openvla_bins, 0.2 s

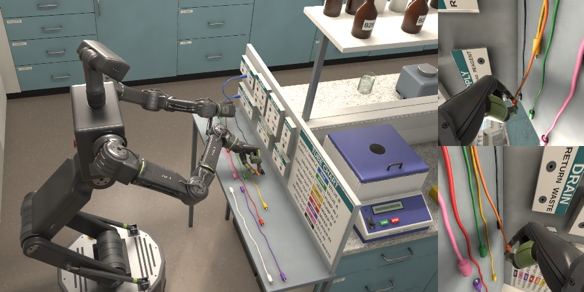R 151 101 1912, 37 92 -11, 87 -30 40, 2, tips 15 35 124, 16 59 125, 7 45 63, -10 43 56, -22 42 51. L 30 -155 2194, -8 -7 99, -100 0 -8, 2, tips 15 -35 124, 16 -58 125, 7 -45 62, -10 -42 56, -22 -42 51. Base. Camera 1373, 7 -75 -66

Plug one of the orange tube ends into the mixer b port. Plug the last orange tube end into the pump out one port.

114 122 120 128 124 125 0 128 128 128 128 128 128 128 128 128 128 128 128 128 128 128 115 128 121 127 129 132 0 128 128 128 128 128 128 128 128 128 128 128 128 128 128 128 128 128 128
